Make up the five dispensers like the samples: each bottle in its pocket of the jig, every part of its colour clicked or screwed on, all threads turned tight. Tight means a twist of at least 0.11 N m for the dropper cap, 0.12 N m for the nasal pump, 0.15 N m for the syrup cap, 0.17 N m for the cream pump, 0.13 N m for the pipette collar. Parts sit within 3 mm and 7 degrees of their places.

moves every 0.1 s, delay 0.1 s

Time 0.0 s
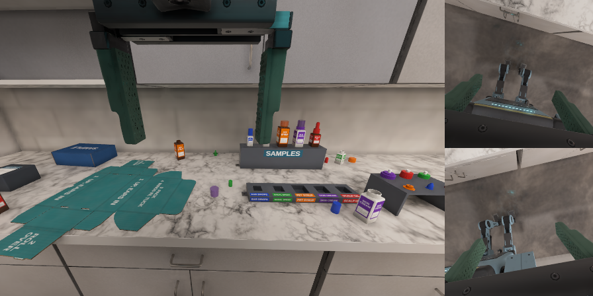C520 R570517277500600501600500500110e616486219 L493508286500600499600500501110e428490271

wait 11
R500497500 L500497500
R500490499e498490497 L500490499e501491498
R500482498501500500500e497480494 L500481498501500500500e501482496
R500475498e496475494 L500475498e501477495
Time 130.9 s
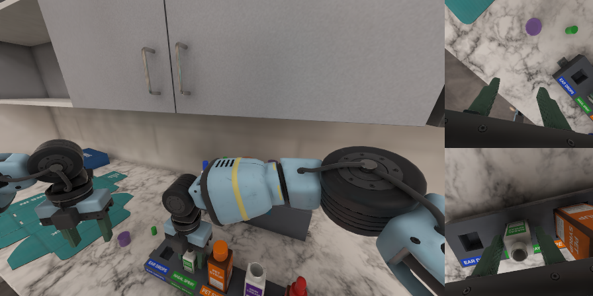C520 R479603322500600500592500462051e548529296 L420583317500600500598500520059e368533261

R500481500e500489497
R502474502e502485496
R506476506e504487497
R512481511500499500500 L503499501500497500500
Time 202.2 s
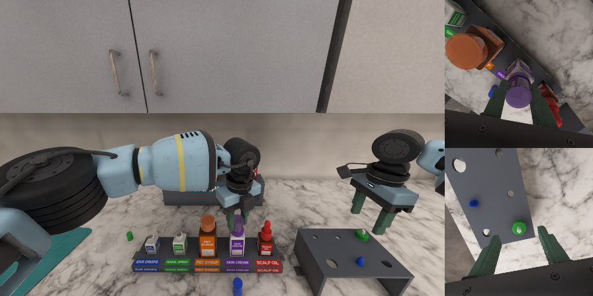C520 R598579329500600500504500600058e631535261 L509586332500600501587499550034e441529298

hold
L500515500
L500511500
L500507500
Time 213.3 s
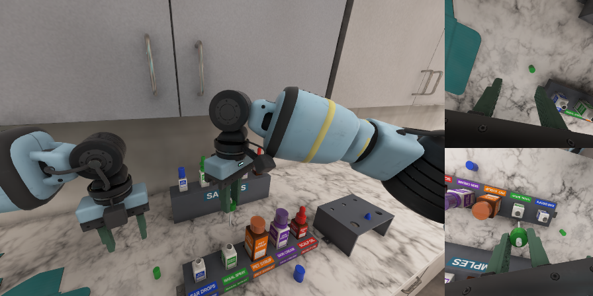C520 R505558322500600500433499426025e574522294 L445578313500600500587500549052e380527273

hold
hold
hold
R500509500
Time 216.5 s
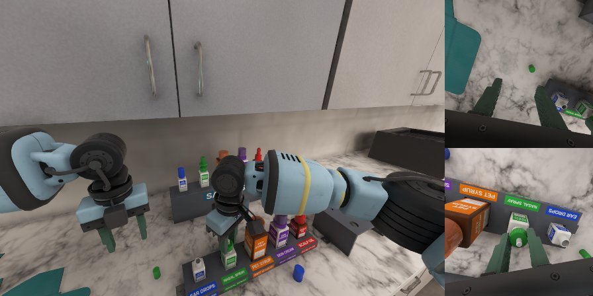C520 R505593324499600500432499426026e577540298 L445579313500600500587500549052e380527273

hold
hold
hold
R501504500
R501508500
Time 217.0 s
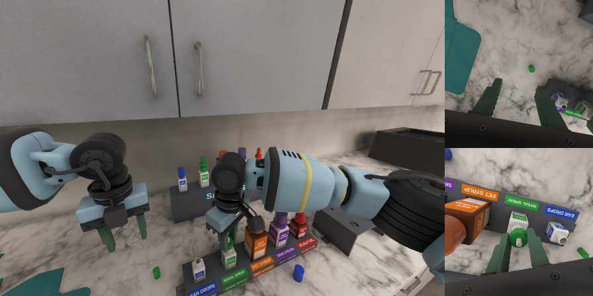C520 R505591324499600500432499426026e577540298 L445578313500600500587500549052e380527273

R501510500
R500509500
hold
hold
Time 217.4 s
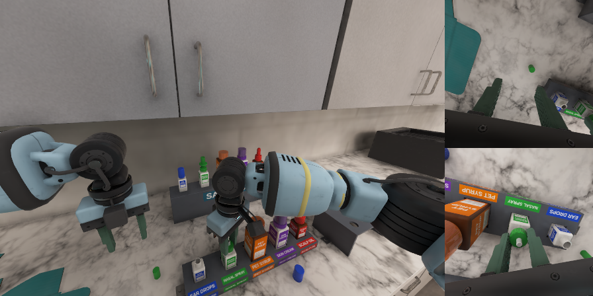C520 R505594324499600500432500426026e577541298 L445578313500600500587500549052e380527273

R499503500500522500500e499497500
R499502499500544500500
R499502499500553500500
R499502499499553500500e498496500
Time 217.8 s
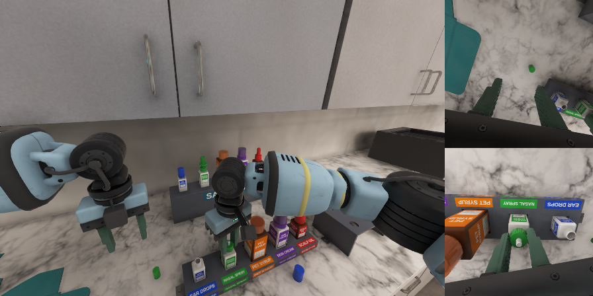C520 R505594324499600500413500451025e577540298 L445578313500600500587500549052e380527273

R499502500499553500500
R498502500499554500500
R498502500499554500500e496495500
R498502500499554500500
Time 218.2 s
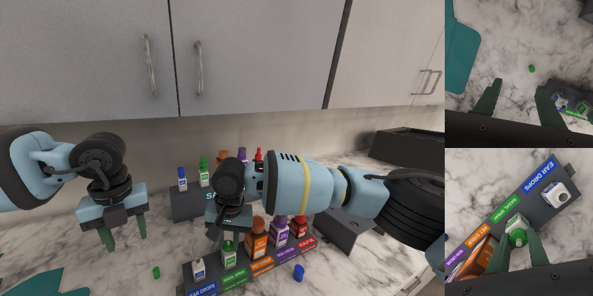C520 R505594324500600500404500527025e577539298 L445578313500600500587500549052e380527273

R498502500500554500500
R499502501500554500500e497495500
R499502501500553500500
R499502501500553500500
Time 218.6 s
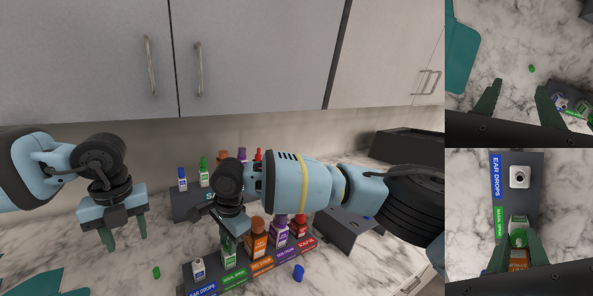C520 R504594325500600500451500587025e576536298 L445578313500600500587500549052e380527273

R499502501500554500500e499495499
R500502501500554500500
R500502501500554500500e498493499
R500502501500554500500
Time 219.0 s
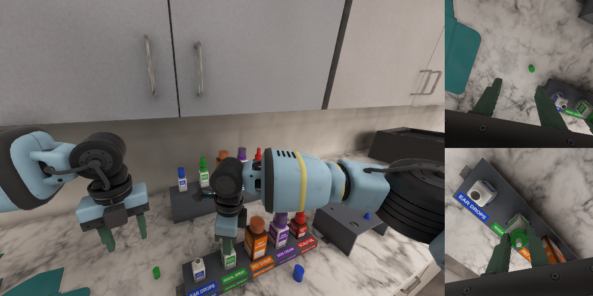C520 R504594325500600500528500596025e575534297 L445578313500600500587500550052e380527273

R500502501500554500500e498494499
R500502500500553500500
R501502500500554500500e499492499
R501502500500554500500
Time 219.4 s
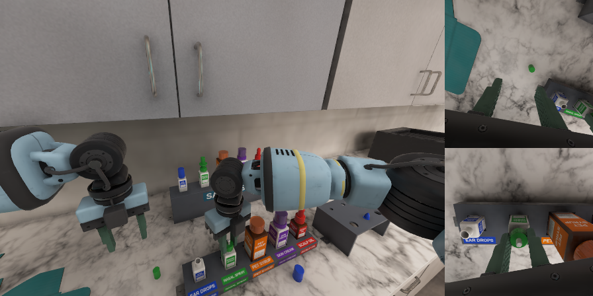C520 R505595325500600500588500548025e575532297 L445578313500600500587500550052e380527273

R501502500500553500500
R501502500500553500500e499490497
R501502500500553500500
R501502499500554500500
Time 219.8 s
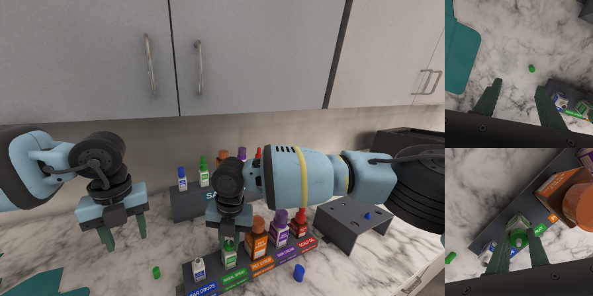C520 R505594325500600500596500472025e575527296 L445578313500600500587500549052e380527273

R501502499500554499500e497492498
R501502499500553499500
R501502499500553500500e496489497
R501502499500550500500
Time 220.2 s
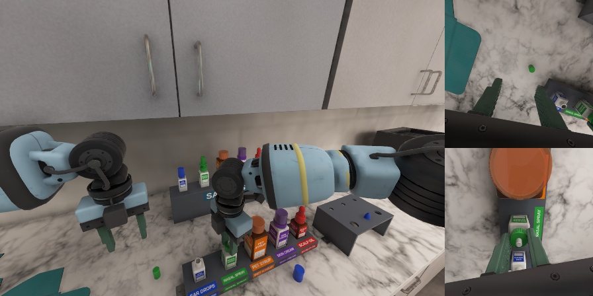C520 R505595325500600500547500412025e574524295 L445578313500600500587500550052e380527273

R501502499500531499500
R501502499500511499500
hold
hold
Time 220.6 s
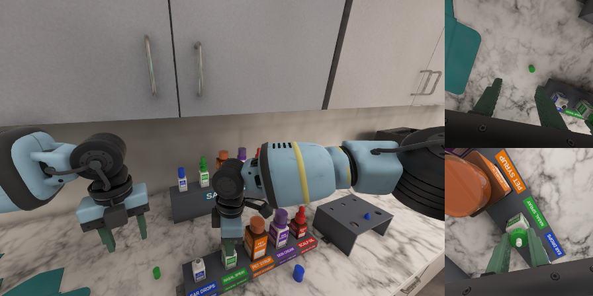C520 R505595324499600500501500400025e573521294 L445579313500600500587500549052e380527273

R501502500499500500512
hold
hold
hold
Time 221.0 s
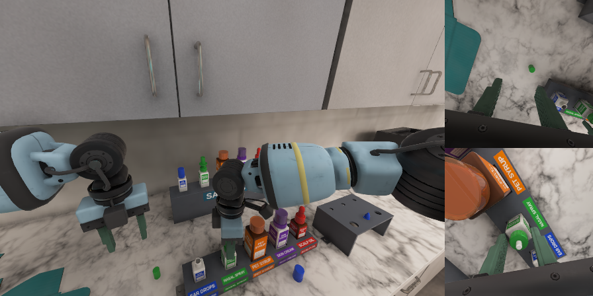C520 R505595324499600499501499400037e573521294 L445578313500600500587500549052e380527273

R500500499500496500500
R500500500500477500500
R500500501500457500500e501506502
R499500501500448501500
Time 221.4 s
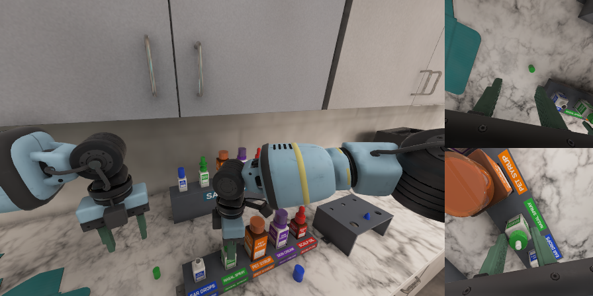C520 R505595324500600499515499401037e574522294 L445578313500600500587500549052e380527273

R499499501500446501500
R500500501500446500500e502510503
R500500501500446500500
R499500501500445501500e501509503
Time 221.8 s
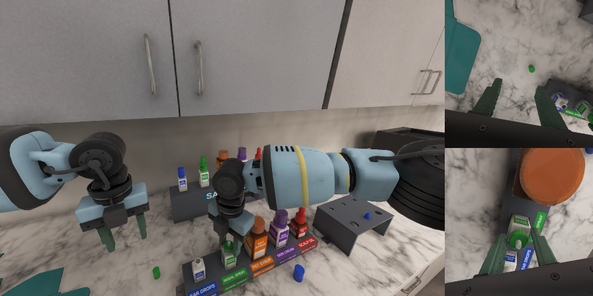C520 R505595325500600500580500440037e575526295 L445578313500600500587500549052e380527273

R499500501500446500500
R499500501500446500500e499506502
R499501500500446500500
R498499500500446501500
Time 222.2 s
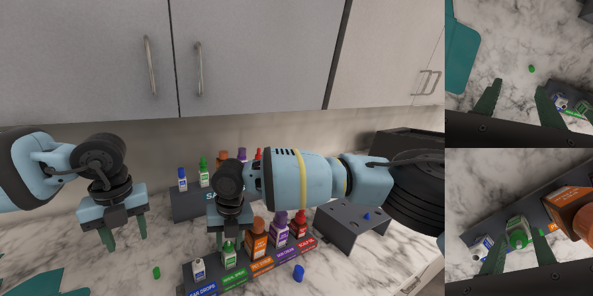C520 R505595325500600500599500517037e575530296 L445578313500600500587500550052e380527273

R499499500500446501500e502506501
R499500500500446500500
R499500500500446500500
R499501499500446500500e501506501
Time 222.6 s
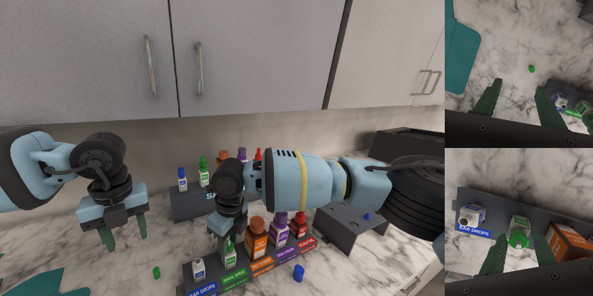C520 R504595325499600500557500583037e575533297 L445578313500600500587500550052e380527273

R499500499500446500500
R499499499500445500500
R500500499500445500500e501506501
R500500499500446500500
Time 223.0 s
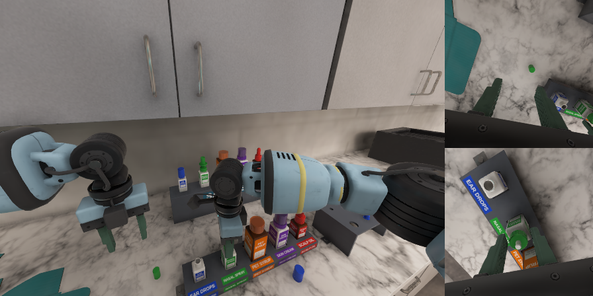C520 R504595325500600500479500598037e575537298 L445578313500600500587500549052e380527273

R500500499500446500500e502503500
R500500499500446501500
R501500499500446501500e503503500
R501500499500446500500
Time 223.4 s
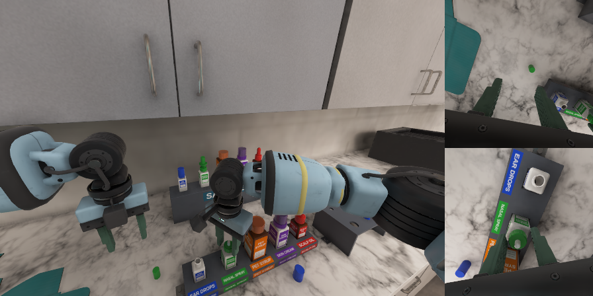C520 R504595324500600500415500553037e576538298 L445578313500600500587500549052e380527273

R501500500500446500500
R500500500500446500500e501503500
R501500500500446500500
R501500500500446500500
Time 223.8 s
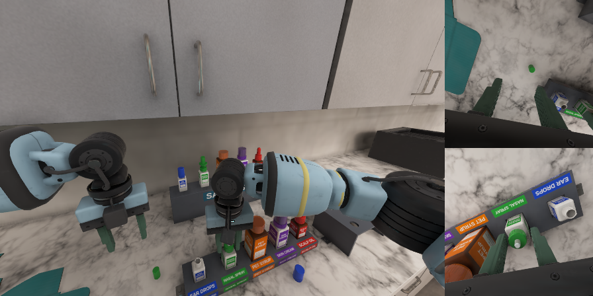C520 R505595324500600500403500476037e577540298 L445578313500600500587500550052e380527273

R501501500500449500500e502503500
R500500500500468501500
R500499500500488500500
R500500500500498500500
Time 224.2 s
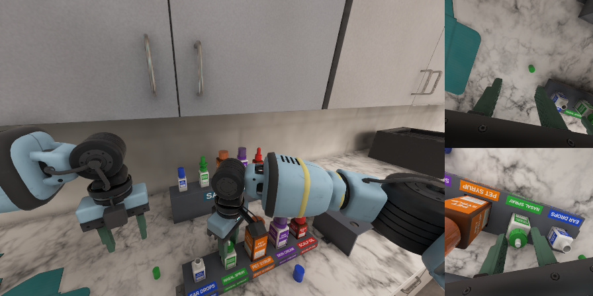C520 R505595324500600500439500421037e577541298 L445578313500600500587500549052e380527273

hold
R500500500500501500485
hold
R500500500500500500500
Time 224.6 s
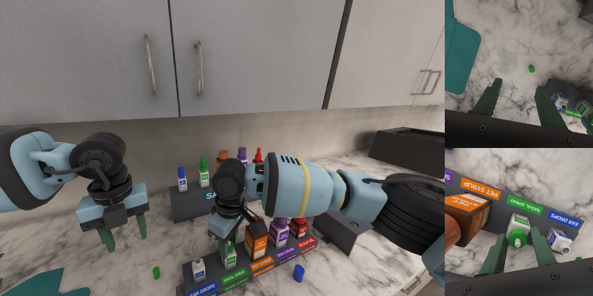C520 R505595324500600500440500420030e577541298 L445578313500600500587500549052e380527273

hold
R500500500500504500500
R500500500500522500495
R499500500500542500500
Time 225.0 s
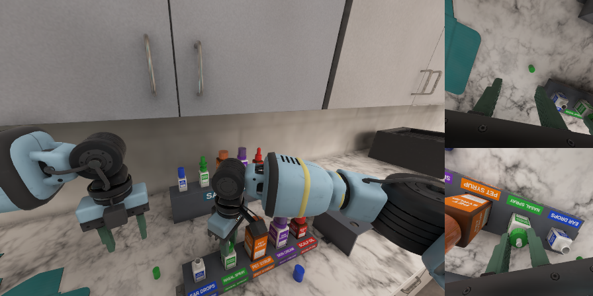C520 R505595324500600500439500421026e577541298 L445578313500600500587500549052e380527273

R499501500500552500500e498496500
R499501500500554500500
R499501499500555500500e498496500
R498501500500554500500
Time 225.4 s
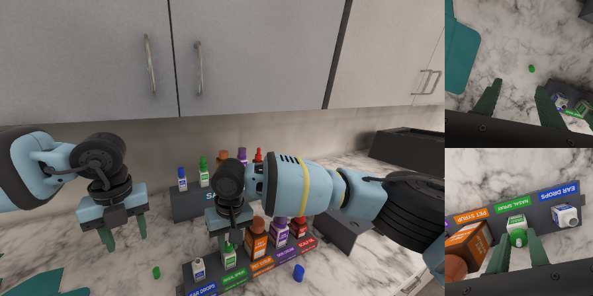C520 R505595324500600500402500479026e577540298 L445578313500600500587500550052e380527273

R498501500499554500500e497496500
R499501500499554500500
R499501501500554500500e499493499
R499501501500555500500
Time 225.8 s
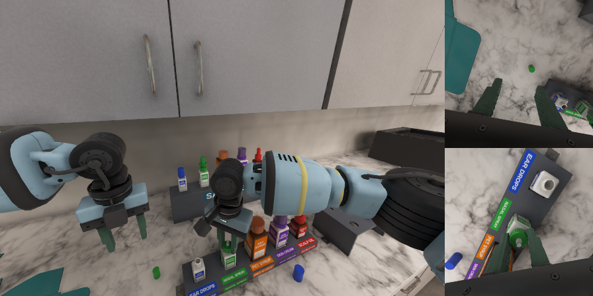C520 R504595324500600500417500556026e576538298 L445578313500600500587500550052e380527273

R499502501500555500500
R500502501500554500500e500495499
R500502501500554500500
R500502501500555500500
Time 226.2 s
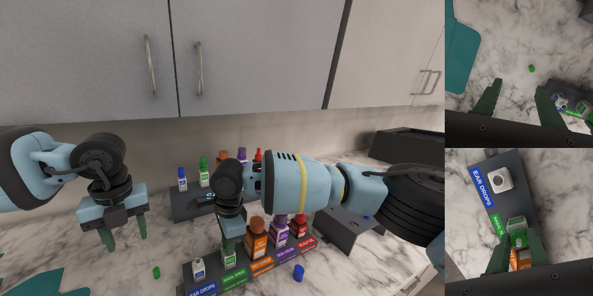C520 R504595325500600500493500600026e576535298 L445578313500600500587500550052e380527273

R500502501499554500500e499494499
R501502501499554500500
R501502500500554500500
R501502500500555500500e499494499
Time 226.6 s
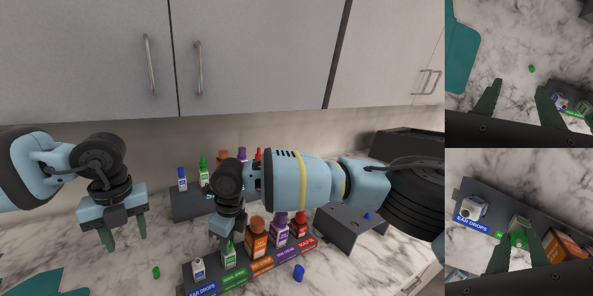C520 R504595325500600500567500574026e575532297 L445578313500600500587500549052e380527273

R501502500500555500500
R501502500499554500500
R501502499499554500500e499494499
R501502500500554500500
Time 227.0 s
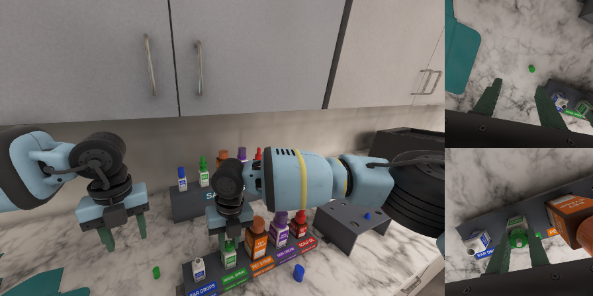C520 R505595325500600500599500513026e575530297 L445578313500600500587500550052e380527273

R501502499500554500500e499490497
R501502499500555500500
R501502499500555499500
R501502499500554499500e497492498
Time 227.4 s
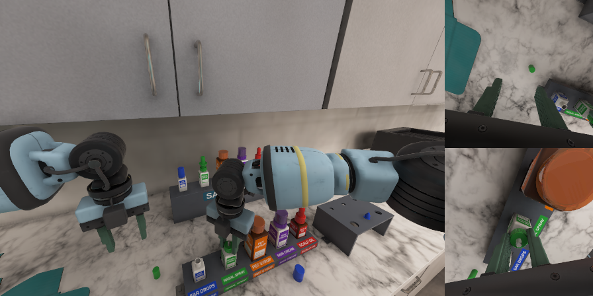C520 R505595325499600500578501438025e575526295 L445578313500600500587500549052e380527273

R501502499500554499500
R501502499499551500500e495489497
R501502499499532500500
hold
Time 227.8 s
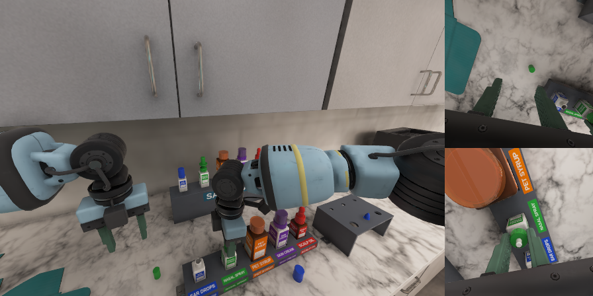C520 R505595325499600500511500401025e573523294 L445579313500600500587500550052e380527273

R501502499500502499500
hold
hold
R502502499499499500512
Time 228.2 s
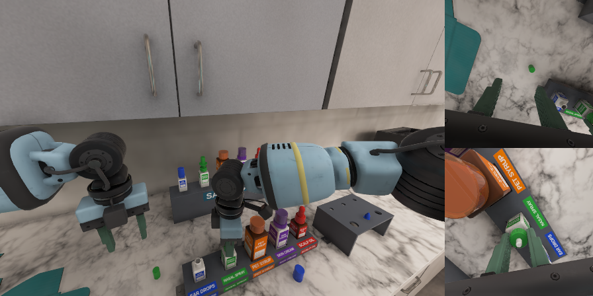C520 R505595324500600500500500400025e573521294 L445578313500600500587500549052e380527273

hold
hold
hold
R499499501500496500500
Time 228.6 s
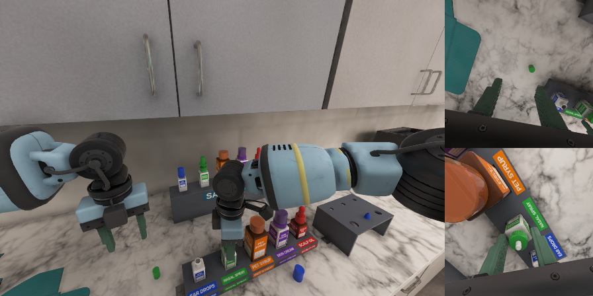C520 R505596324499600500501500400037e573522294 L445578313500600500587500549052e380527273

R499499501500477500500
R500500501500457500500
R500500501500448500500e503510503
R500500501500446501500
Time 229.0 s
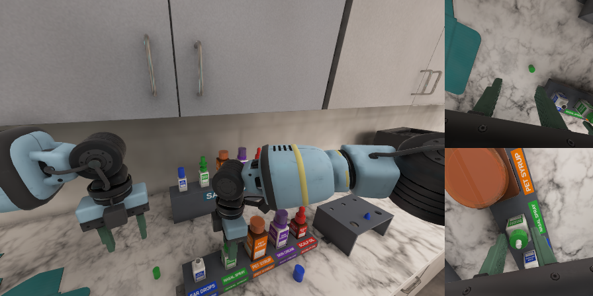C520 R505596324500600500533500406037e574524295 L445578313500600500587500549052e380527273

R499500501500445501500e503508502
R500500501500445500500
R499499501500445500500
R499500501500446500500e501508502
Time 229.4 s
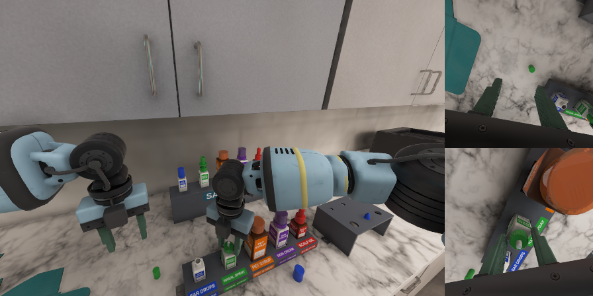C520 R505596325500600500591500458037e575528296 L445578313500600500587500550052e380527273

R499500500500445500500
R499499500500445500500e501505501
R499500500499446501500
R499500500499449501500
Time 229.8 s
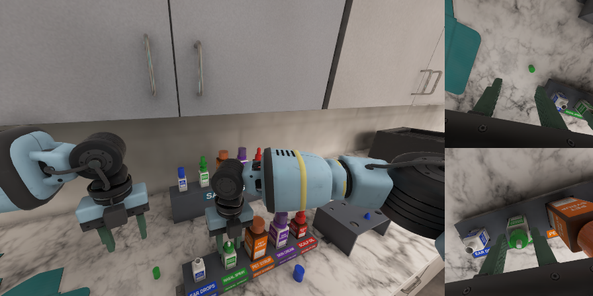C520 R505595325500600500593500537037e575531297 L445578313500600500587500549052e380527273

R499500500500468500500
R499500500501488500500
hold
hold
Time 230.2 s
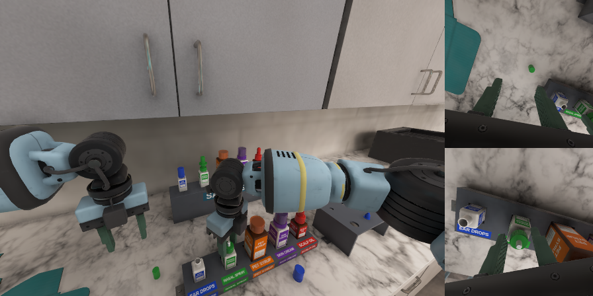C520 R504595325500600500564500577037e576534297 L445578313500600500587500550052e380527273

R500500500500501500485
hold
R500500500
hold
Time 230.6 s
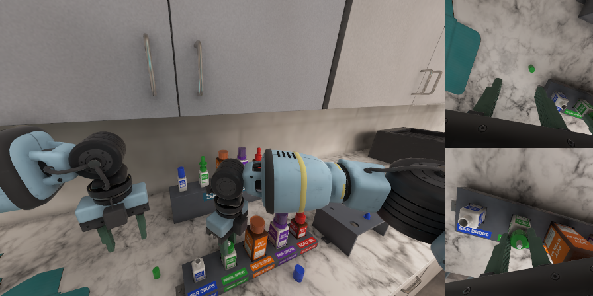C520 R504595325499600500565500576026e576534297 L445578313500600500587500550052e380527273

R500500500500503500500
R501501500500521500495e499494499
R501501500500541500500
R501501500499551499500
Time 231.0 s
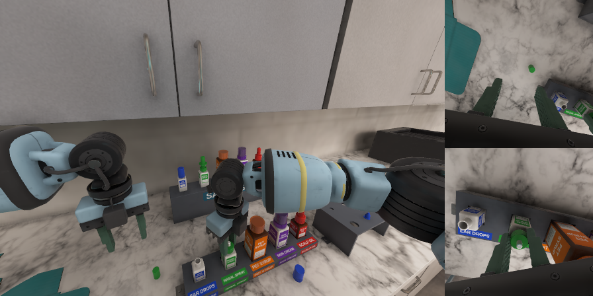C520 R504595325499600500574500568026e576533297 L445578313500600500587500550052e380527273

R501502500499553499500e499492498
R501502499500554500500
R501502499500554500500
R501502499500553500500e499494498
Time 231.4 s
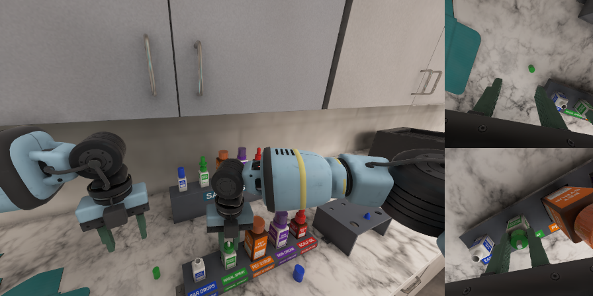C520 R505595325500600500600500497026e575530296 L445578313500600500587500550052e380527273

R501502498500553500500
R501502498500553499500e498490497
R500502498499554499500
R501501499499554499500e497490497
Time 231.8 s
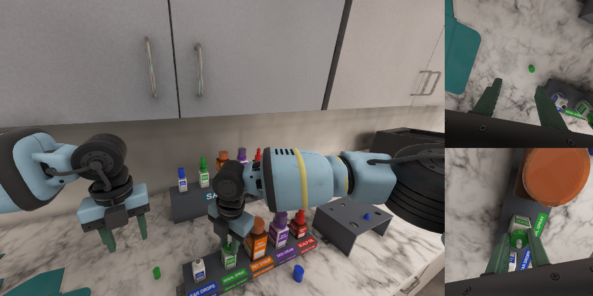C520 R505596325499600500569501427026e574527296 L445579313500600500587500549052e380528273

R501501499500550500500
R501501499500532499500
hold
hold
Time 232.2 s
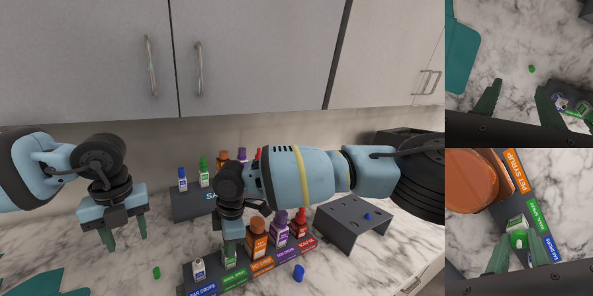C520 R505596325499600500510500401026e573523295 L445578313500600500587500549052e380527273

R500500499500501500500
hold
hold
R500500499499500500518
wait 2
